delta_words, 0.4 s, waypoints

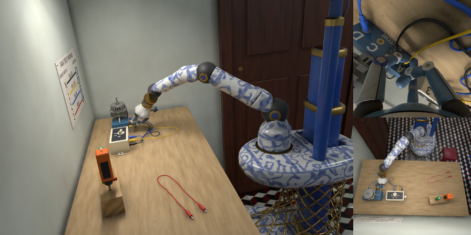R -297 632 1432, -56 81 15, 15 28 -95, 10, tips 0 -14 140, -18 -10 95, 2 3 140. Base. Camera 664, -4 39 92, 100 10 0

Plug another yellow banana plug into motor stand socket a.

R right 2 near 2 tipaway 0 close 1t500497501i500500501m498495500 B500501500
